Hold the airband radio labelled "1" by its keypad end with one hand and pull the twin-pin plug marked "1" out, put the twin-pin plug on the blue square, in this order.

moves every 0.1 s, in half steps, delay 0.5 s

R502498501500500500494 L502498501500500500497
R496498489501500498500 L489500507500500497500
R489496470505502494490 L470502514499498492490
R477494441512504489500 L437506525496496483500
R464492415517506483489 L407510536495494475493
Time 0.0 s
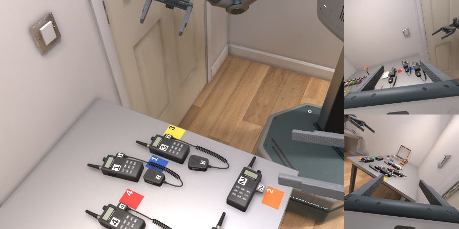C548 R476673501473519406407470520128e554712596 L549656354409517539541518589128e648712362

R456490394521506481500 L386512545495492469500e422446463
R453490385524506478489 L378512549494490466494e403440466
R452488383524508478500 L377512550493490465500e387436473
R452488383525508477489 L377512550493490465493e376432482
R452486383525508477500 L377512550494490464500e366430494
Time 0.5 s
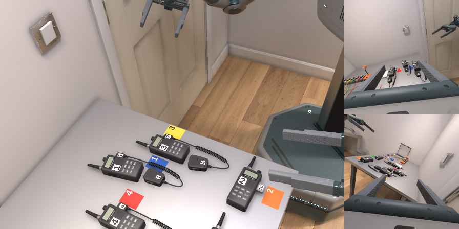C548 R474673495473524407406472520101e550710594 L542657356410523537541516590111e646710361

R453486382525508477490 L375512552494490464493e360428508
R455488383525508477500 L375512552494490464500e355426519
R455490383524508478490 L377512553493490465494e355424532
R455494383524508478500 L378514551493490465500e359424543
R456498382522508480492 L378518551493490468495e365426554
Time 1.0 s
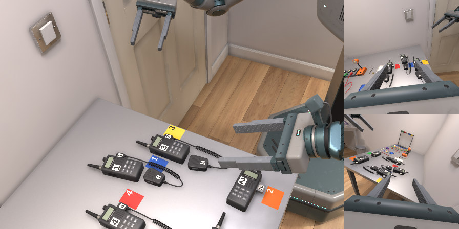C548 R463671472474543413403484521079e530699577 L517660366417545531539510591098e627698354

R457504380521508481500 L378524551493490468500e373428563
R459512381520508483494 L378532551493492471497e381430570
R460522383519508484500 L382542550494492474500e393438574
R463536385516506484500 L386554548495494478500e406448578
R470544399512504489500 L403560541496496483500
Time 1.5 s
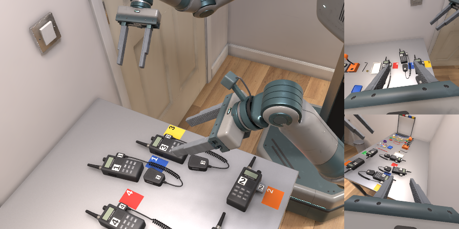C548 R453670447479560423403497524051e515682551 L491664376429566524535503594080e598683357

R479546419508504494500 L426558532
R490536450 L454544521498498496500
R497520476 L477526512
L492508506
hold
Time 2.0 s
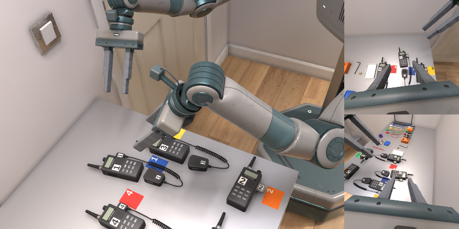C548 R444674423485572432404506528045e511663524 L466673385443580519531500595077e575670371

hold
hold
hold
hold
R504496501 L502496504
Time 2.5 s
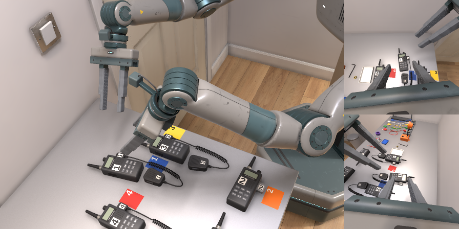C548 R442680414485574435405507529045e513656512 L458680388446582517530500595077e569667378

R506494502 L503494505
hold
hold
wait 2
R503502503 L502502501
R503512503e502510491 L502512501e495512506
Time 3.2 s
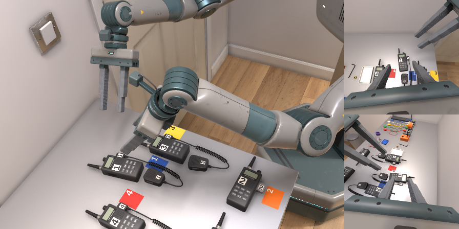C548 R442680414485574435405507530045e513656512 L458680388445582517530500595077e569667378

R503528503e502526491 L502528501e495530506
R503546503e502544491 L502546501e495546506
R502560501e502554494 L502560501e499558504
R502568501e502560494 L502568501e500562503
R503566503e502560494 L503566503e500564503
R503560503e502558494 L503560503e497560503
R503556503e501556496 L503558503e497558503
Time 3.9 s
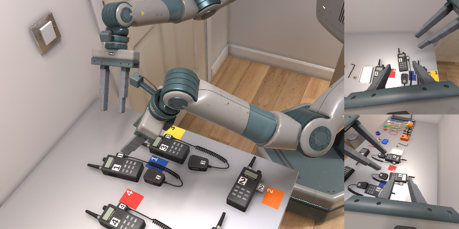C548 R442681414485574435405507530045e513658512 L458682388445582517530500595077e569669378

R503556503e501554496 L502556501e496556505
R503556503e501552496 L502556501e496556505
R503554503e502552494 L502554501e496554505
R503552503e501550493 L503552503e497552503
R503548503e501548493 L503548503e496550502
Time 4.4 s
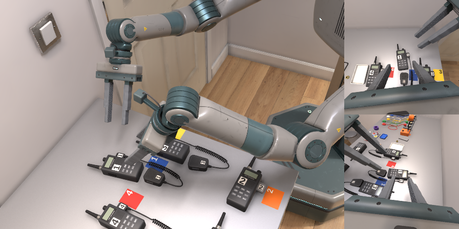C548 R442695414485574435405507530045e514671512 L458695388445582517530500595077e569682378

R502538501e499540492 L502538501e495544503
R502522501 L502522501
hold
hold
hold
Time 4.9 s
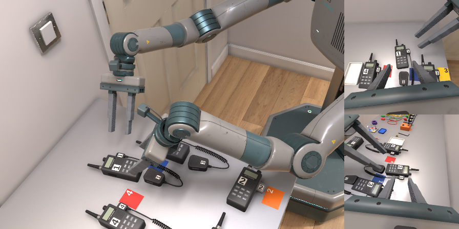C548 R442707414485574435405507530045e514683512 L458707388445582517530500595077e569694378

R503500503
hold
hold
R501510493500500500495 L486522507500500500493
R499522483500500500491 L471546510500500500492
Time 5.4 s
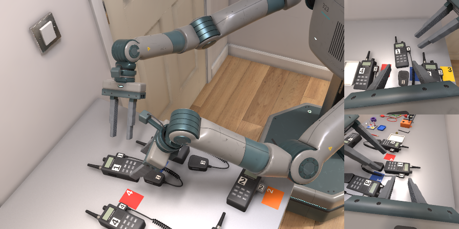C548 R442712414485574435405507530045e513689512 L458712388445582517530500595077e568700378

R498530475 L463560513
R495532475 L464558512
R498526477 L473544511499498502500
R500522482 L479530509
R499518486 L489518507
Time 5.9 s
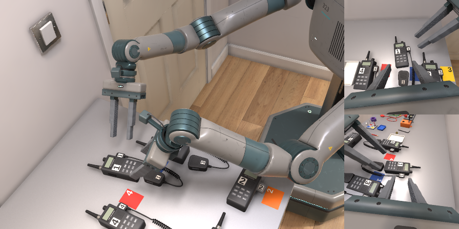C548 R442712414485574435405507530045e513689511 L458712388445582517530500595070e568700378

R499518486 L495508503499500502460
R499516486 L500502503500500500460
R499514489 L502498501500500500460
R501512490 L502498501500500500490
R501508493 L502498501500500500490
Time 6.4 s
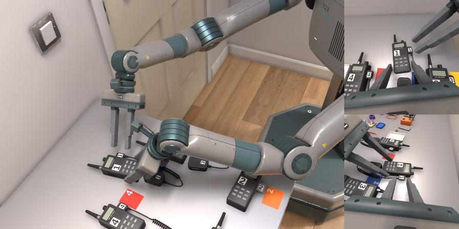C548 R441718408486574435405507529036e515687506 L451723391445582517529500596069e566702383

R503504497 L502498501500500500490
R503500500499500502500
hold
hold
hold
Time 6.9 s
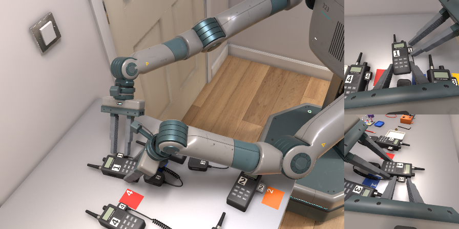C548 R440722405486574435405507529036e517684502 L450725391445582517529500596058e566702383

R503500503500500500464
hold
hold
hold
hold
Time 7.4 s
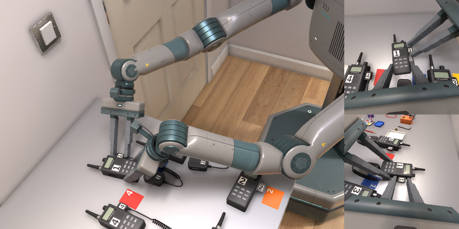C548 R440723404485574434405507529036e517684501 L450725391445582517529500596058e566702383

hold
R505500504 L502498501500500500500
R506500505 L501498498500498500500
R506500508 L503498497498496499500
R508500509 L502498494498494499500
R507500511 L501498493
R508500512 L501498490497492500500
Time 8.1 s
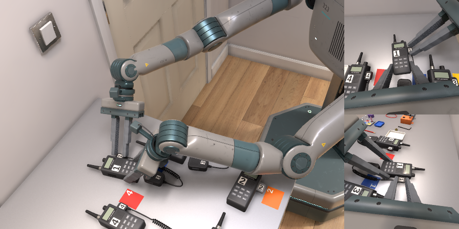C548 R440723404486574434405507529027e517683501 L450725391445582517529500596058e566702383

R507500514 L499498489
L499498486497490500500
R507500516503500500500 L497498482
R509500518 L495498478
hold
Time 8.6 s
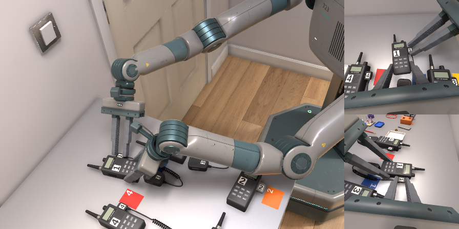C548 R440723405485573434405507529027e517685502 L450725391445582517529500596058e566702383

R507500516
hold
hold
hold
R503496503
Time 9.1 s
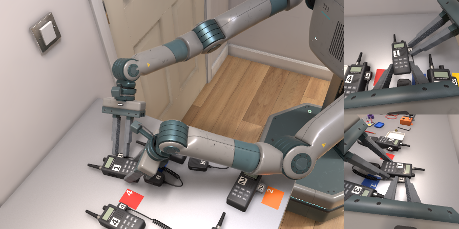C548 R440723405484573433405507530027e517687503 L450725391445582517530500595058e566702383

L502498501500500500513
hold
hold
hold
R506492505
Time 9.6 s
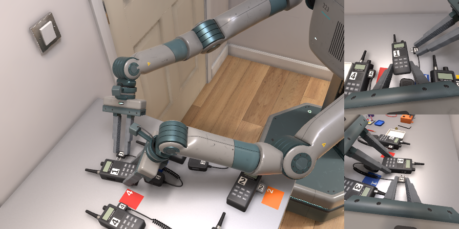C548 R441723407485574435405507529027e516688505 L449725388444582514525501597058e566701383

R510488506501500498500
R523484504505502497500 L508480499
R544484498512506495500 L518448494
R564486489521508494500 L525420479500500500504e497466485
R578490482526510491500 L527408462e496454481
R583494479527510489500 L524410447500500500504
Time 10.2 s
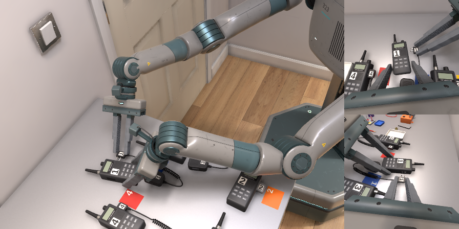C548 R441723407485574435405507529027e516688505 L449725388444582514525501597071e566701383

R583496479527510489500 L521418432
R579500481525508489500 L517430430
R570504483518506491500 L513442441
R558506487 L509460458
R545508491505502497500e514516483 L505476478
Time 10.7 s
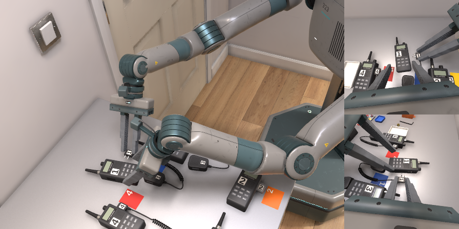C548 R450720405485580442406507534027e517689504 L452715385444582514525501597075e566698380

R529506496
R517504499
hold
hold
hold
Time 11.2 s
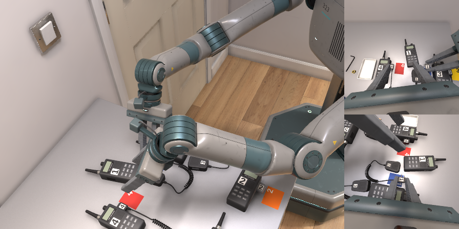C548 R464721401487589456409507540027e520687497 L455702372444582514525501597079e567687375

R504502498
R507506495
R508510494
R507512495499500502500
R504512498
R503508500
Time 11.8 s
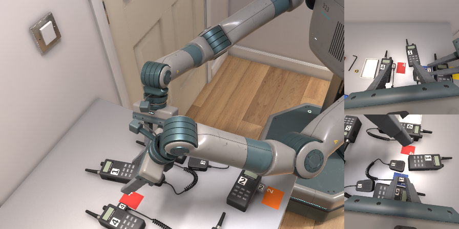C548 R468722400488590457409507541027e521689496 L455701371444582514525501597079e567686374

R502504501
hold
hold
R503498503500500500512
hold
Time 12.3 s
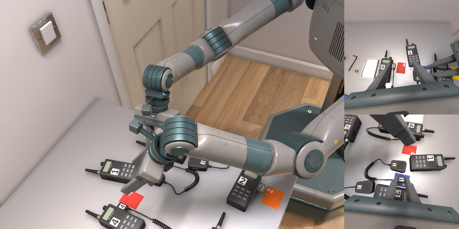C548 R469724399488590457409507541027e522690496 L455701371444582514525501597079e567686374

hold
hold
hold
hold
hold
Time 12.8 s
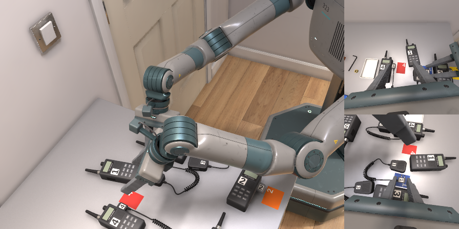C548 R469725398488589457409507541039e522691496 L455701371444582514525501597079e567686374

hold
R500498503
hold
hold
R502498504
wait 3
R503476505
R504454511500500500507
R506418518
R508396528500500500523
R510380535
R513380540500498500531e485448511
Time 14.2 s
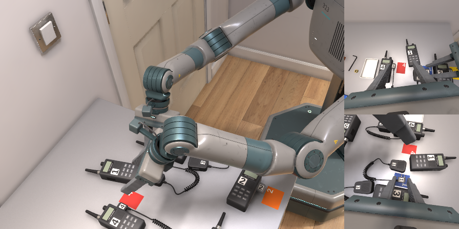C548 R469725399488590457409507541039e522691496 L455701371444582514525501597079e567686374

R512396536
R511418530
R507450519
R504474511
hold
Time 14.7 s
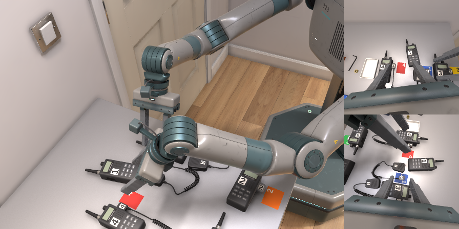C548 R470708403487589457409507541069e519684498 L455701371444582514525501597079e567686374

hold
hold
hold
hold
hold
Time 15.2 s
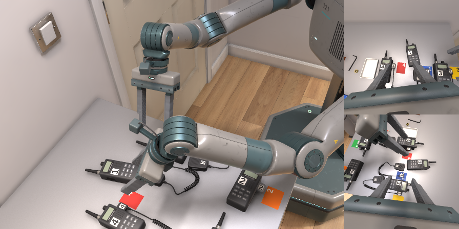C548 R471695407488589457409507540070e517678500 L455701371444582514525501597079e567686374

hold
hold
hold
hold
hold
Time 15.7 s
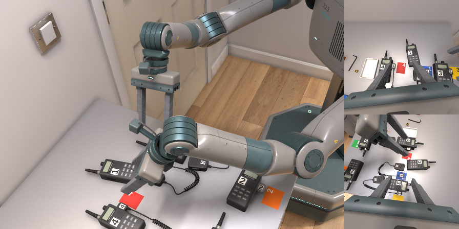C548 R471695407488590457409507540070e517677500 L455701371444582514525501597079e567686374

hold
hold
hold
hold
hold
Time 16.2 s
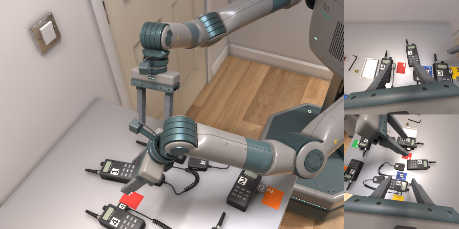C548 R471695407488590457409507540070e517677500 L455701371444582514525501597079e567686374

done
